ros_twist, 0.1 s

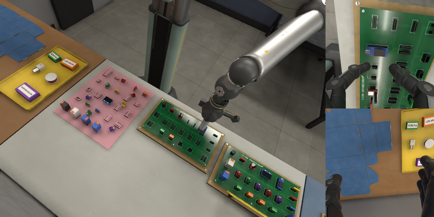R 535 -447 335, 0 0 -100, 0 100 0, 126, tips 0 -75 145, 23 74 147, 0 74 147, -23 74 147. L 357 488 72, 3 0 -100, 100 7 3, 30, tips 0 25 145, 23 -102 129, 0 -23 146, -23 -102 129. Base. Camera 795 484 728, -51 -21 -84, -56 82 13

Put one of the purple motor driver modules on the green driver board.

right_twist: {linear: {x: 0.000, y: 0.000, z: -0.004}, angular: {x: 0.00, y: 0.00, z: 0.00}}
right_gripper: {position: 0.126}
right_thumb: {thumb_x: 0.000, thumb_y: 0.000, thumb_z: 0.000}
right_index: {index_x: 0.000, index_y: 0.000, index_z: 0.000}
right_middle: {middle_x: 0.000, middle_y: 0.000, middle_z: 0.000}
right_ring: {ring_x: 0.000, ring_y: 0.000, ring_z: 0.000}
left_twist: {linear: {x: 0.113, y: -0.149, z: 0.008}, angular: {x: -0.02, y: 0.04, z: 0.45}}
left_gripper: {position: 0.030}
left_thumb: {thumb_x: 0.000, thumb_y: 0.000, thumb_z: 0.000}
left_index: {index_x: 0.000, index_y: 0.000, index_z: 0.000}
left_middle: {middle_x: 0.000, middle_y: 0.000, middle_z: 0.000}
left_ring: {ring_x: 0.000, ring_y: 0.000, ring_z: 0.000}
cmd_vel: {linear: {x: 0.000, y: 0.000}, angular: {z: 0.00}}
